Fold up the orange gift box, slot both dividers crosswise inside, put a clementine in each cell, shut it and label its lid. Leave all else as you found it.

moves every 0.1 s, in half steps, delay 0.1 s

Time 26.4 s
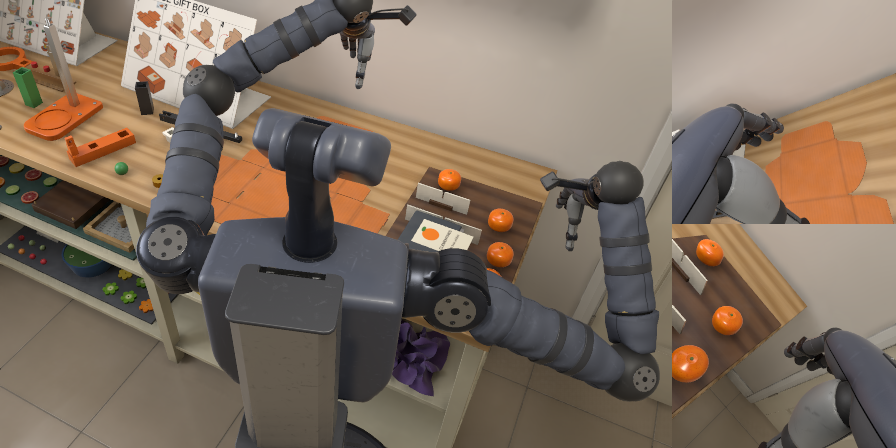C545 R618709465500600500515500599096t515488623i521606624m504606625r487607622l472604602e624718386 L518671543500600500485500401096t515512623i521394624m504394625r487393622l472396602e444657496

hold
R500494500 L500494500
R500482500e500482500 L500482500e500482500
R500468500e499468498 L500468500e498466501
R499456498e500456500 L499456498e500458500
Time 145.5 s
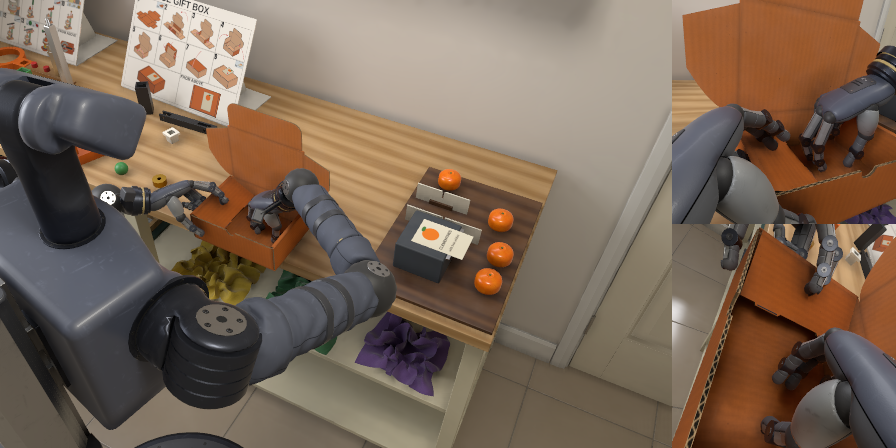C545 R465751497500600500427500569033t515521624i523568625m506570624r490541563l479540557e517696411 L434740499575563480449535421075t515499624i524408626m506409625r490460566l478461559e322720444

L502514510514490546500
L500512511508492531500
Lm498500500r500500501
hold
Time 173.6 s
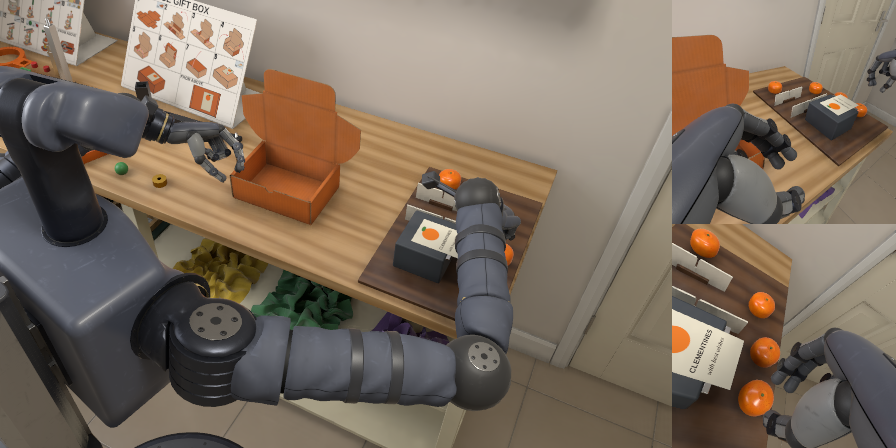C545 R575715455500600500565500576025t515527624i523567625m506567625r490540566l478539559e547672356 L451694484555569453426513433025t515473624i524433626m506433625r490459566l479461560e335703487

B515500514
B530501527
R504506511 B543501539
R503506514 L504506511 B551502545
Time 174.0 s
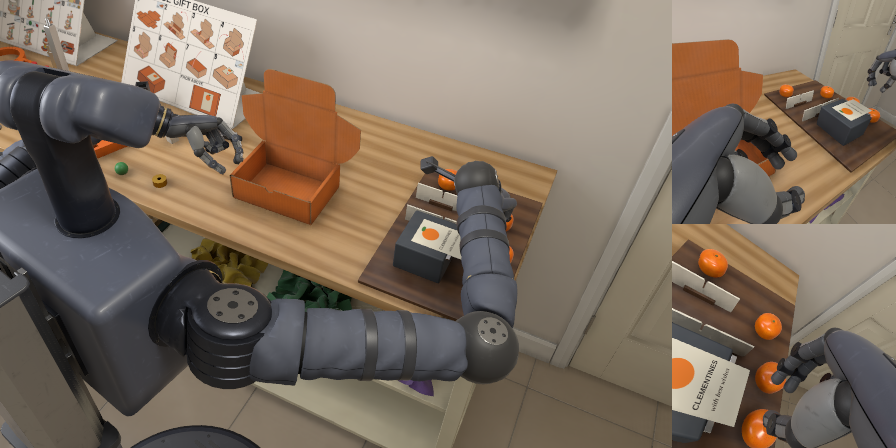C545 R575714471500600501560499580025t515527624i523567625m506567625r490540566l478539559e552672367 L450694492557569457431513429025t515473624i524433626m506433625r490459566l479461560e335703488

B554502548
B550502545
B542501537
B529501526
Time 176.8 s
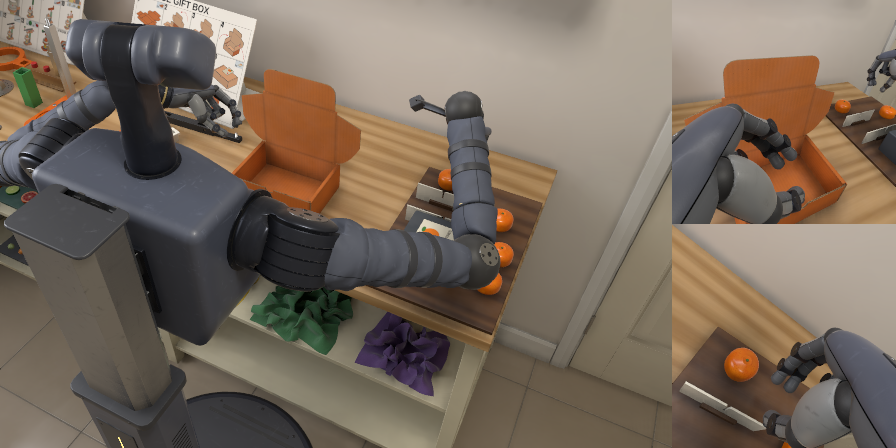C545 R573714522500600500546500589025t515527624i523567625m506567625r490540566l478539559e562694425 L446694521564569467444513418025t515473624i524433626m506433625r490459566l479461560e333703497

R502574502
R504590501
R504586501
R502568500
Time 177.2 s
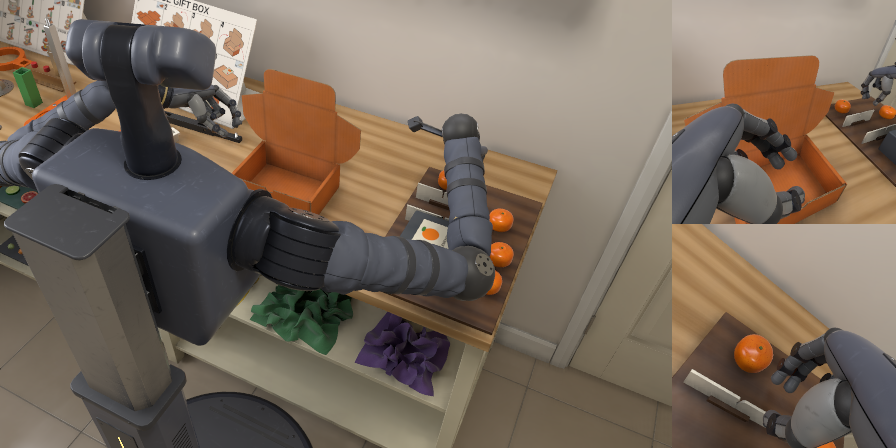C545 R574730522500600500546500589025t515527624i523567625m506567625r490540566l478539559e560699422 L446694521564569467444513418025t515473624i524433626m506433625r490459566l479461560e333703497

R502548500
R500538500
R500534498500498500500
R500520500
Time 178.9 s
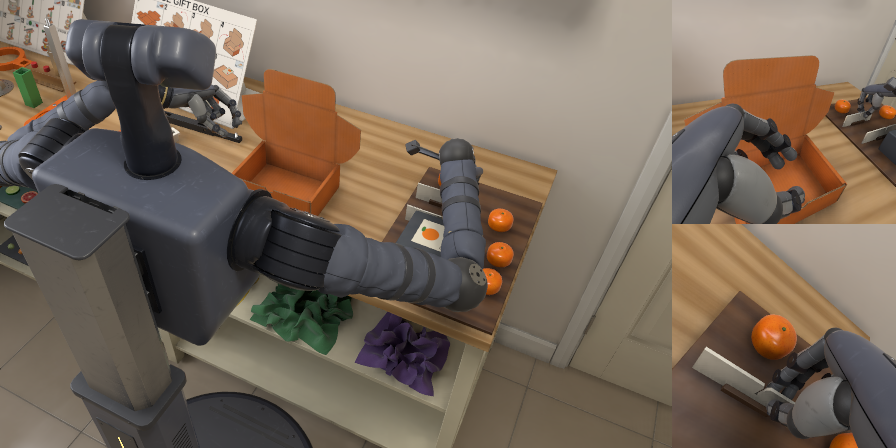C545 R574742522500600500545500589002t515538625i524554626m506556625r490540566l478539559e558705421 L446694521564569467444513418025t515473624i524433626m506433625r490459566l479461560e333703497

Ri500499499m500495500
Rt500507498i499495498m500500499
Rt502515495i499496498m500498498r500501498l501500498
Rt502520493i499494498m500496497r500500497
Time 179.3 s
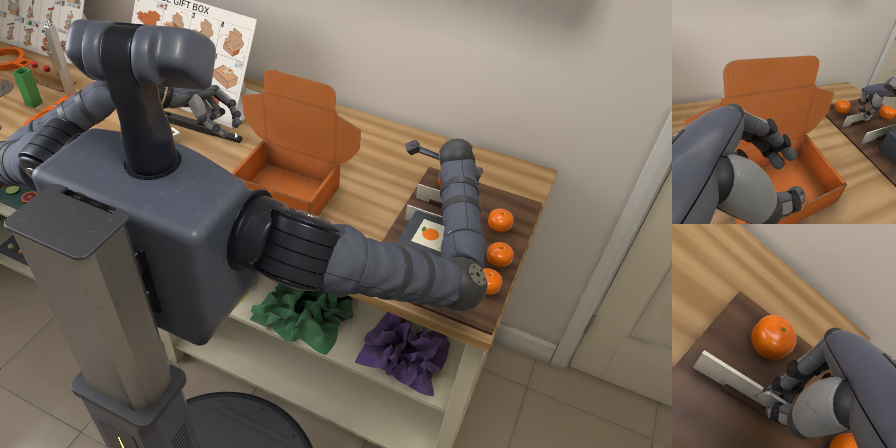C545 R574742522500600500545500589000t515537625i524550626m506552625r490540566l478539559e558705421 L446694521564569467444513418025t515473624i524433626m506433625r490459566l479461560e333703497

Rm500496498r500500497l501500497
Ri498493497r500500497
Rt502517494r500500497l501500498
Rr500500497l500500498
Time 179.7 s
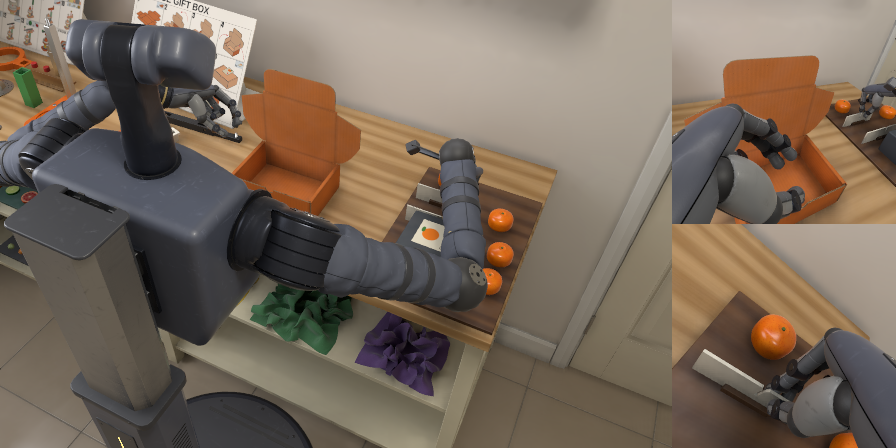C545 R574742522500600500545500589000t515538625i524551626m506552624r490540562l479539556e558705421 L446694521564569467444513418025t515473624i524433626m506433625r490459566l479461560e333703497

hold
R500488498r500500497l500500498 L504502499497500494500
R500466498 L510508499489500481500
R498440500r500501498l500501498 L514512498484498474500
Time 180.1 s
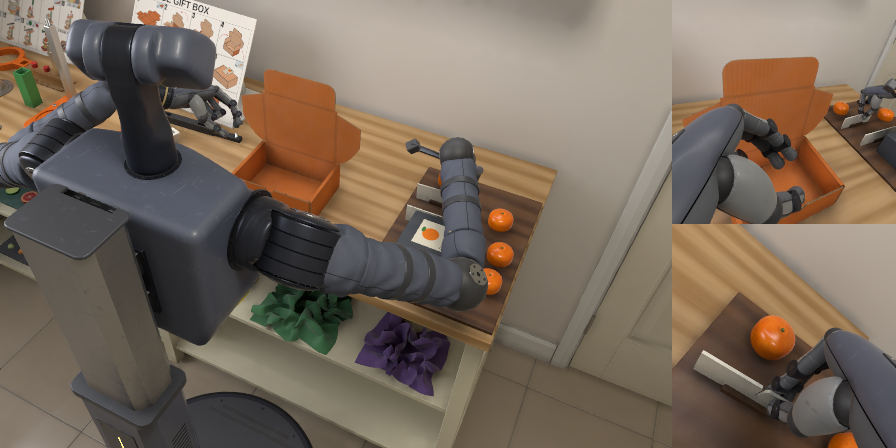C545 R574741522500600500545500589000t515538625i524551626m506552624r490540559l479540553e558704421 L447695521566566465444513418025t515473624i524433626m506433625r490459566l479461560e333704497

R496418501500500502500 L516514498484498472500
R477416495506500511500i499496498m499494497r500501498l500501499 L518514498486498472500
R448432489514500526500 L518514498486498472500
R423448484520500540500 L518514498484498472500
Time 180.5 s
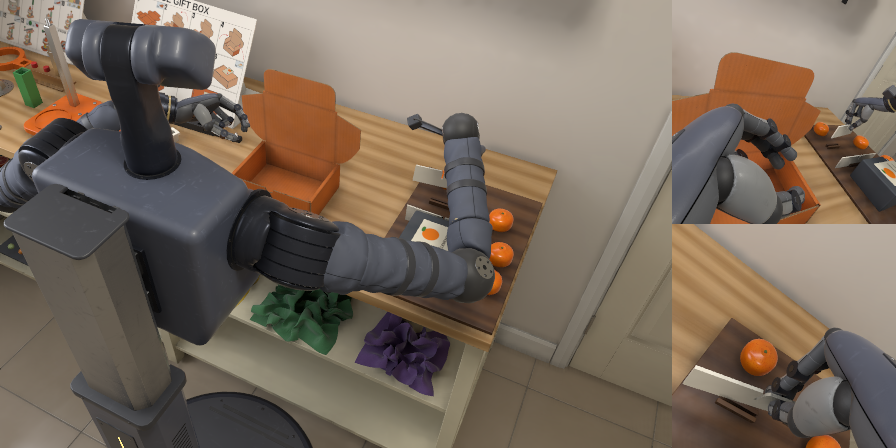C545 R570724522494600503545500589000t514538625i524549625m506553625r490541557l478541552e560700422 L451697521579546460448515416025t515473624i524433626m506433625r490459566l479461560e335713488

R411460484522500545500t504517494r499502499l500501499 L516514498484498472500
R407466484523500547500 L516514498484498472500
R405468483523500549500 L518516498484498472500
R407468482523500549500e486532459 L518516498484498472500
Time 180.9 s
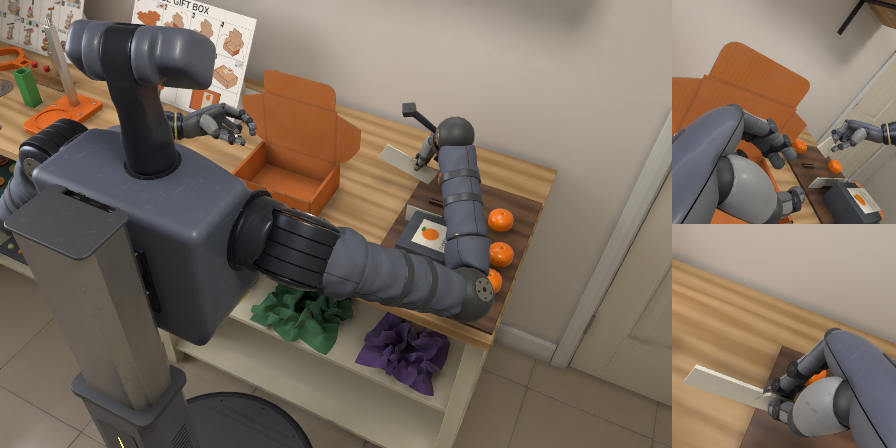C545 R549715519461590520545500589000t514538625i524549625m506553625r490543556l478542551e559704415 L455699520587522456453515413025t515473624i524433626m506433625r490459566l479461560e340723479

R407470484523500547500 L520514495484498472500
R405470485525500547500 L520514495484498472500
R403472485525498549500 L520514497484498472500
R403472485523498547500 L520514497486498474500
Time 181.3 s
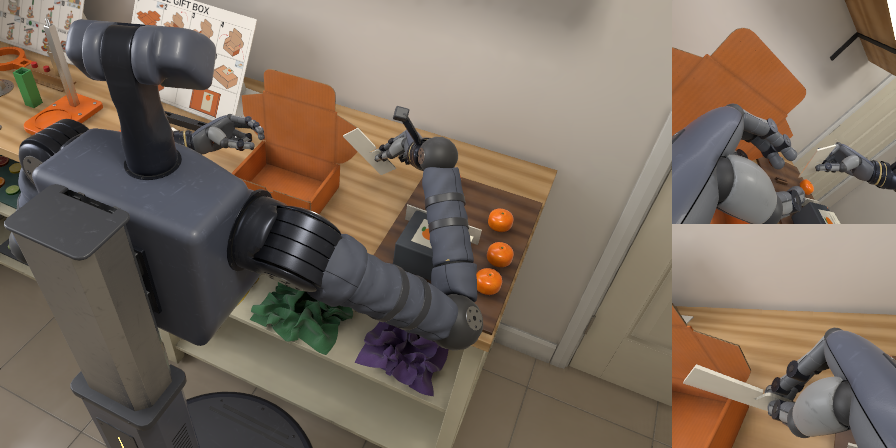C545 R527707516433565535545500589000t514538625i524549625m506553625r490543556l478542551e555713407 L460702519590497457457514411025t515473624i524433626m506433625r490459566l479461560e348732469

R403472485523500547500 L520514495486498474500
R401472485525500547500 L520514495484498472500
R401474485525500547500 L520514497484498472500
R401474487523500547500 L520516497484500472500
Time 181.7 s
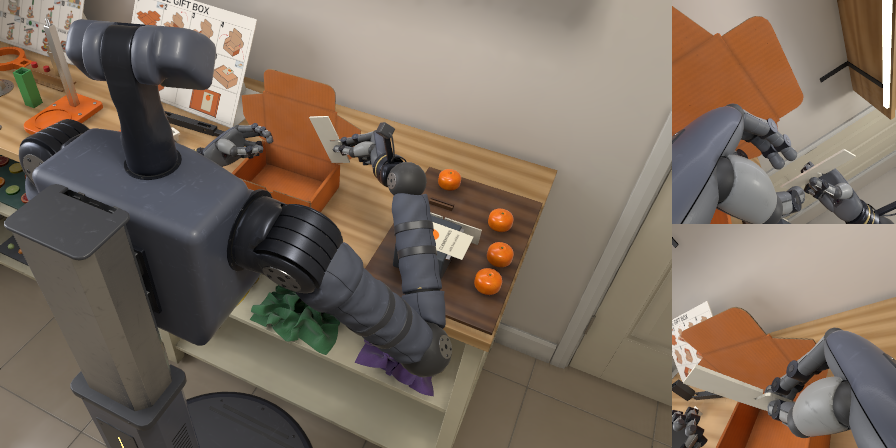C545 R504699513415530543545500589000t514538625i524549625m506553625r490543556l478542551e543725401 L464704519588473460461512409025t515473624i524433626m506433625r490459566l479461560e363741457

R399474488523500547500t505517494m500493496 L520516495484500472500e559512460
R424478490519500536500 L516510496489498479500e535506475
R465490495510500517500 L506504499495498491500e515502490
R492498499
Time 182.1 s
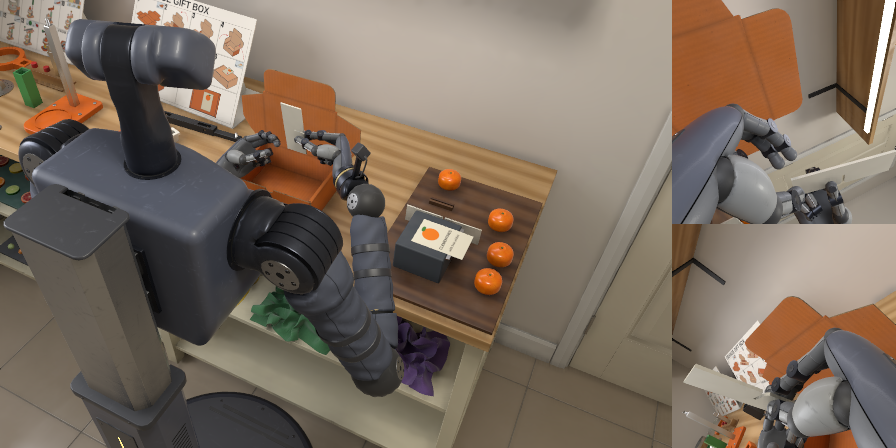C545 R486693510411497545545500589000t515538625i524549625m507553624r490543556l478542551e523738399 L467706518581455464464510407025t515473624i524433626m506433625r490459566l479461560e376744448

L502500500
hold
hold
L520488499517502492500e523504521
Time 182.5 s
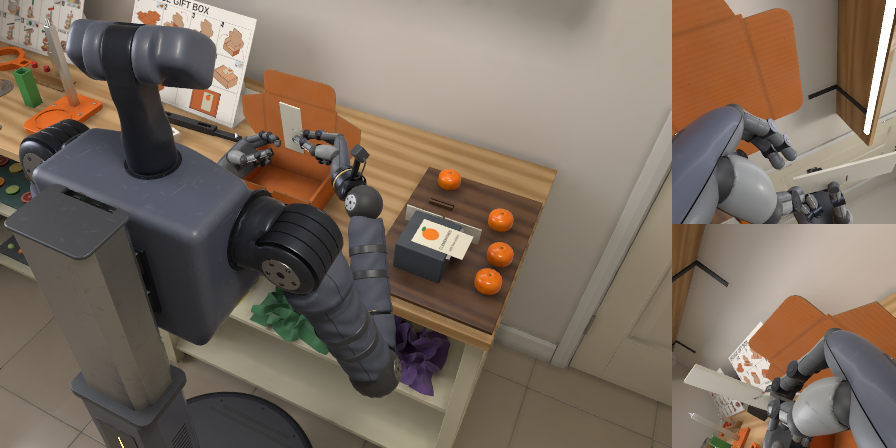C545 R486693510411496545545500589000t515538625i524549625m507553624r490543556l478542551e522738398 L468706518581454464464509407025t515473624i524433626m506433625r490459566l479461560e376744448

L540478501532502485500e544506540
L540480499525500489500e533504534
L527486494512498496500e515500518
L519486489504500499500e507500507
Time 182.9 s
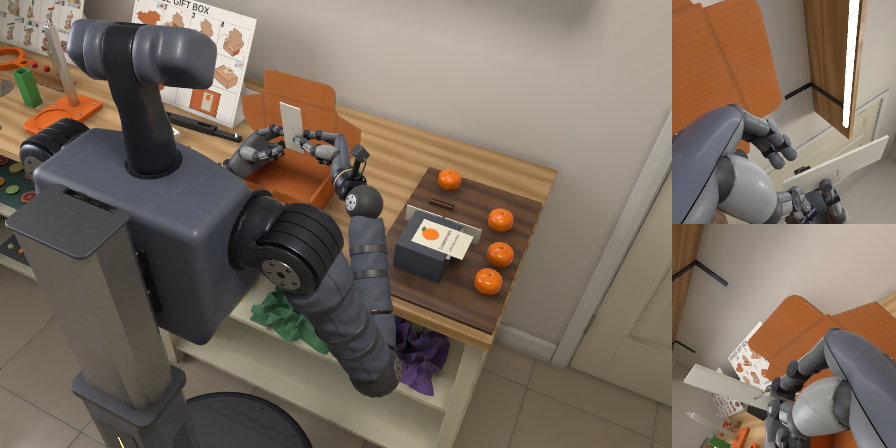C545 R486693510411496545545500589000t515538625i524549625m507553624r490543556l478542551e522738398 L475702517578455456465527410025t515473624i524433626m506433625r490459566l479461560e382745454

Rt505518494i499497499m499493496 L516488488e506500501
L511494492500500500500e504500499
hold
hold
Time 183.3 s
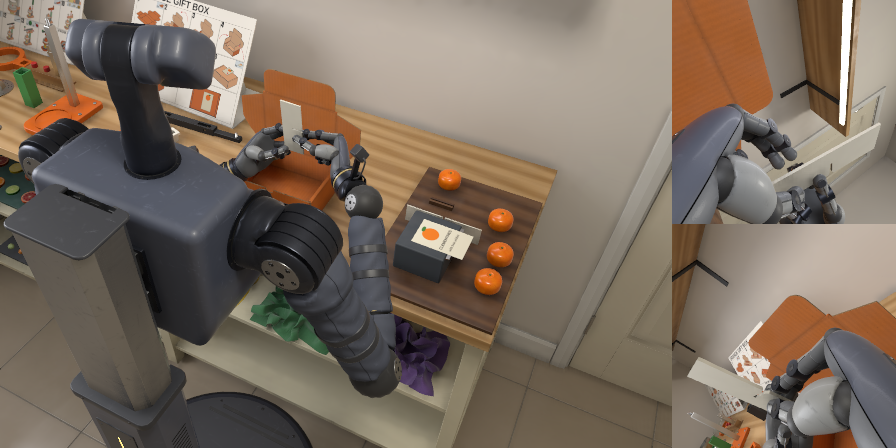C545 R486693510411497545545500589000t516539625i524551626m507553624r490543556l478542551e522738398 L478700516578455456465528411025t515473624i524433626m506433625r490459566l479461560e384745455

hold
Lt500496500i500505500m500504500
Lt500495500i500506500m500505500
Li500506500m500505500
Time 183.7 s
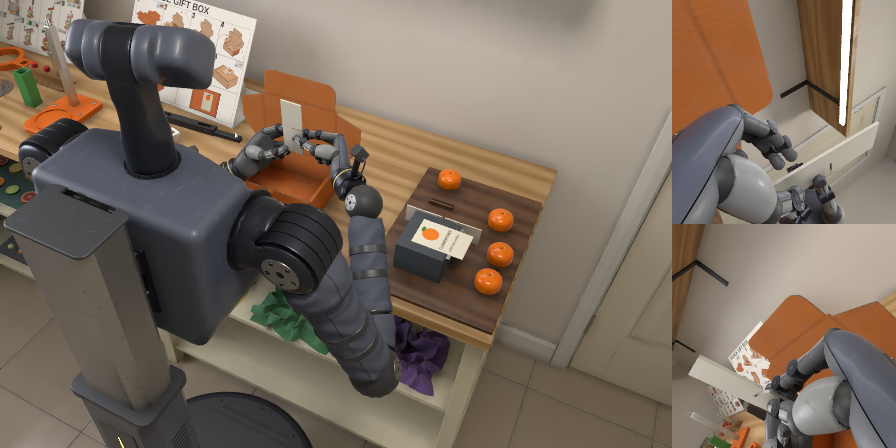C545 R486693510411497545545500589000t516539625i524551626m507553624r490543556l478542551e522738398 L478700516578455456465528411020t515471624i524436626m506436626r490459566l479461560e384745455

Lt500496500i500506500m500505500
Lt500496500i500506500m500505500
Lt500496500i500506500m500505500
Lt500496500i500506500m500506500
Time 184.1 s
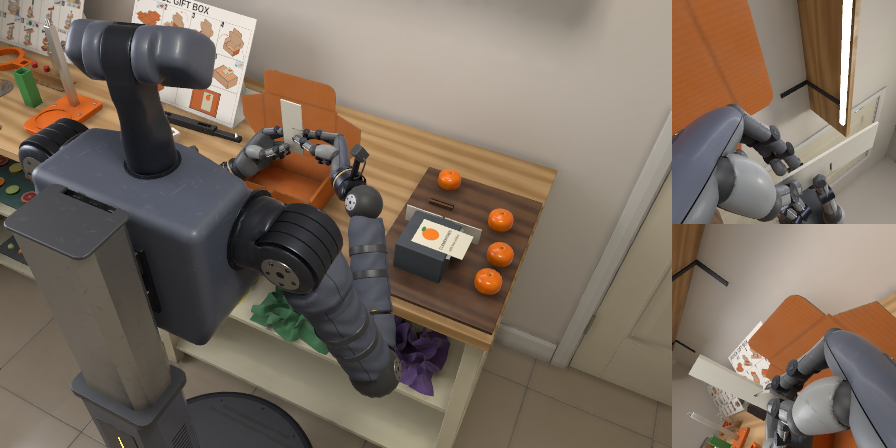C545 R486693510411497545545500589000t516539625i524551626m507553624r490543556l478542551e522738398 L477700516578455456465528411008t515466624i524443626m506442626r490459566l479461560e384745455

Lt500496500i500506499m500506499
Lt500499500i500502499m500501499
Lt501494498i499504498m500501499r500500499l500500499
Lt501489496i498506498m500503498r500500497l500500497
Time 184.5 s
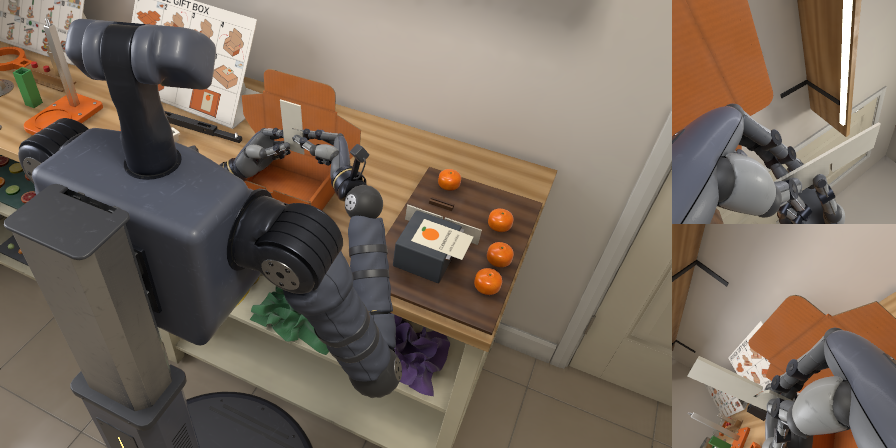C545 R486693510411497545545500589000t516539625i524551626m507553624r490543556l478542551e522738398 L477700516578455456465528411002t515464625i524447626m506447625r490459566l479461560e384745455

Lt501486495i498508497m500505497l501500497
Lt501488496r500500497
Lt501488496i498509497m499504499r500500497l501499498
Ll501500498
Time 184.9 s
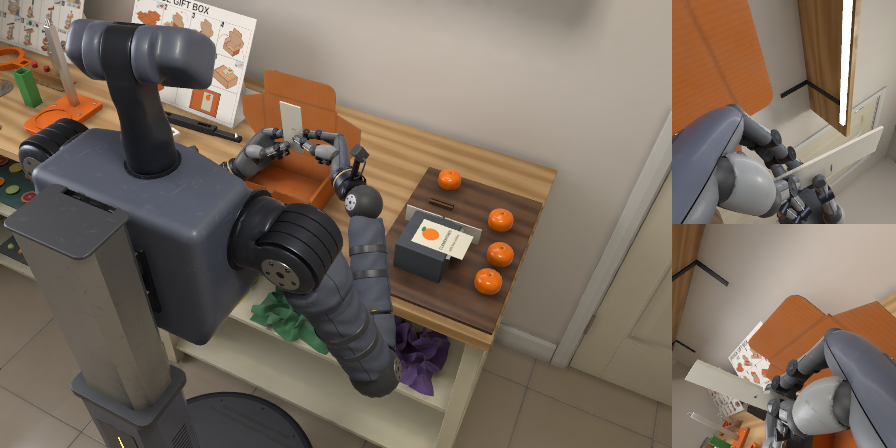C545 R486693510411497545545500589000t515539625i524551626m507554624r490543556l478542551e522738398 L478700516578455456465528411000t515462624i524447626m506449623r490460562l479461557e384745455

Lr500500497l500500498
Lm500503498l500500498
Rt503513496i499496499m499493497 Lr500500497l500500498
Rt501504499i500499500m500498499
Rt500499500i500501500m500501500 Lr499499498l500499498
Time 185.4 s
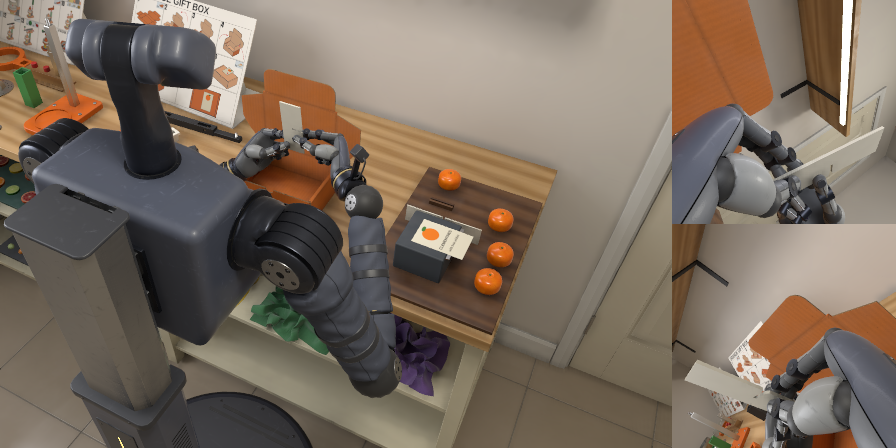C545 R486693510411497545545500589000t515539625i525551626m507554625r490543556l478542551e522738398 L477700516578455456465528411000t515462624i524448626m506449624r491460558l479460553e384745455

Rt500498500i500502501m500502500
Rt501497500i501507502m500503500
Rt501497499i500508501m500504499 Lm500504498r500499499l500499499
Rt501490499i500513500m500510500r500500503l500498504
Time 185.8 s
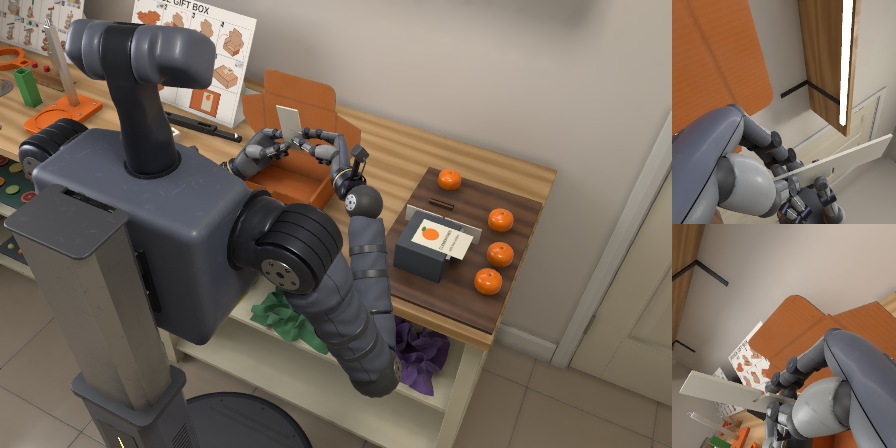C545 R486693510411497545545500589006t515535625i525556627m507557625r490543556l478542551e522738398 L477700516578455456465528411000t515462624i524449626m506448624r490459557l478459551e384745455

Rt500492499i499509498m500507500r500499504l500499503
Rt500496500m500504501r500498507l501498505 Lr500498499
Ri499501499r500499504l501500503
Rm499500501r500501503l500500503
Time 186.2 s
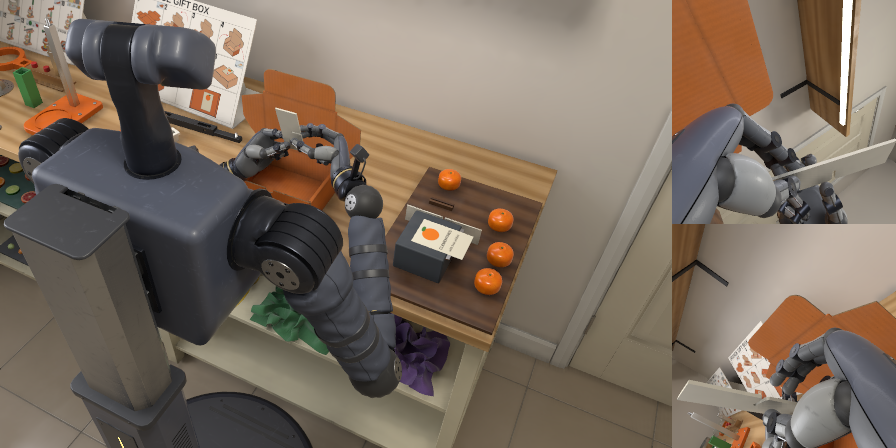C545 R486693510411497545545500589022t515528624i524565625m507565625r490541562l478540556e522738398 L478700516578455456465528411000t515462624i524449626m506448624r490457556l478458551e384745455

Rr500500502l500500502
Rr500500502
Rl501500501
Rr500499501l501500501
R505500495t499498500i500502500m500502500r500499501 L496500503502500502500
R540502480498500498500 L480504513507504507500
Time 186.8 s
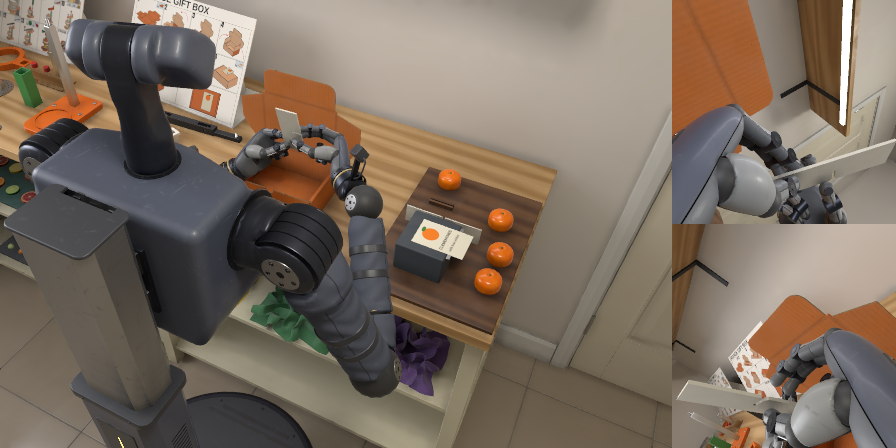C545 R486693510411497545545500589021t516528624i523565625m506565626r490541565l479540558e522738398 L478700516578455456465528411000t515462624i524449626m506448624r490457555l478458551e384745455

R576506467495500495500r500500501l500500501e560466451 L465508523514508516500
R595510469489498481500e579450455 L471498522524510525500
R596514477483498466500 L486484516530512530500
R595516485478498459500 L495476511533514534500
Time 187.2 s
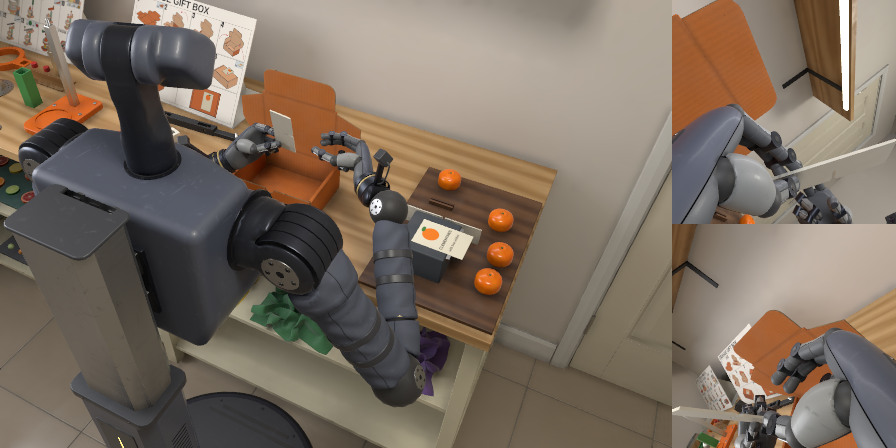C545 R500695505411505545545501589025t515526625i523566625m506567626r490541566l479539560e533731390 L472701519580470448457533416000t515462624i524449626m506448624r490457555l478458551e374742465

R596518491474498455500 L497474508531516534500t502488496i498506497m499505497
R596518491473498453500 L499472506531516534500
R593520489473498451500 L499472506533514534500
R593520489473496451500 L499474506533514534500
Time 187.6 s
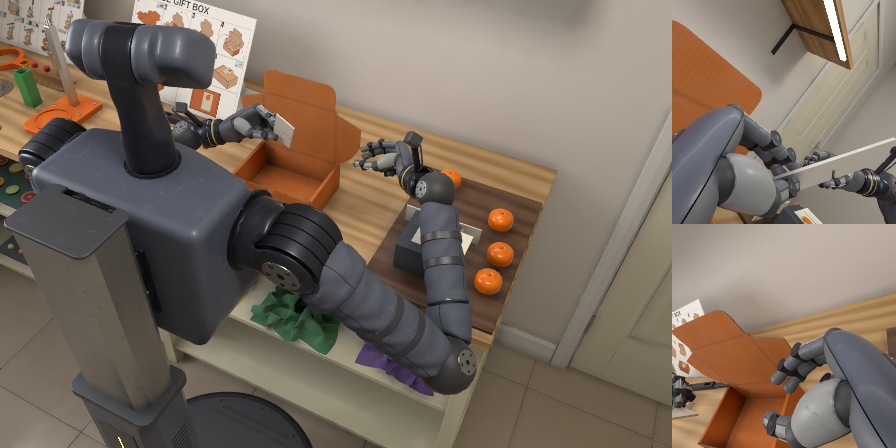C545 R521700502418542539544502590025t515526625i523567625m506567626r490541566l478539560e551715388 L471697521576505435439539431000t515462624i523449625m506448624r490457555l478458551e363732487

R594520491473498453500 L501474506533514534500
R592522491473498453500 L501474506533514534500
R590524492473498451500 L501474504531514534500
R590522492473498451500 L503474504531514534500
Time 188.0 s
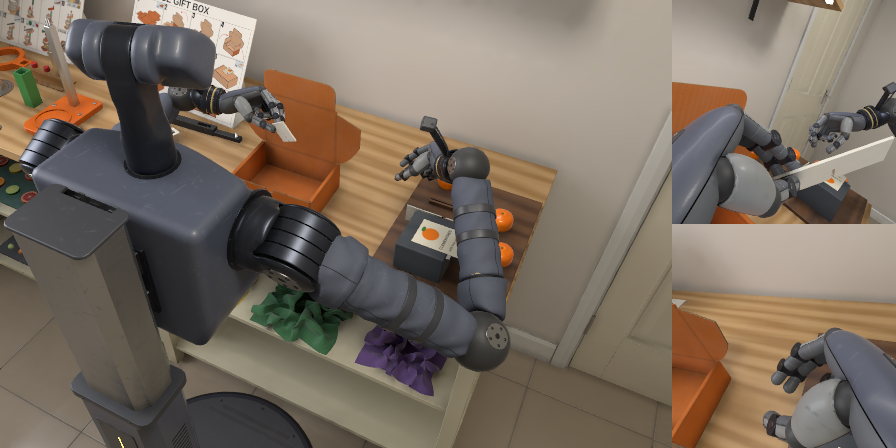C545 R543706499439575525543505590025t515526625i523567625m506567626r490541566l478540560e561701390 L471693522563540433422536448000t515462624i523449625m506448624r490457555l478458551e359717506

R590522492473498451500 L503474504533514534500
R590524492475498453500 L503474504533514534500
R590526492475498453500 L503474504533514534500
R590528492473498451500 L504474501533514534500
